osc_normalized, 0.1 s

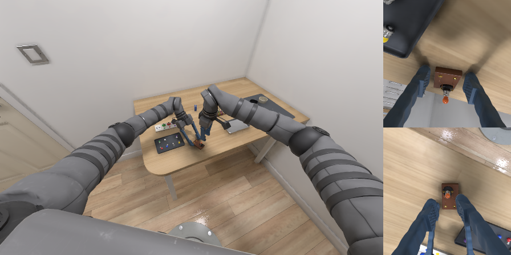R 545 17 901, 6 5 -100, -91 40 -4, 28. L 579 76 800, -34 -52 -78, 84 -54 0, 52. Camera 99 14 1427, 68 12 -73, 17 -99 0

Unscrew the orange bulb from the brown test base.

[0.018, 0.024, -0.046, -0.011, 0.031, -0.110, 0.55, -0.001, 0.001, -0.004, -0.030, 0.012, -0.002, 0.47]
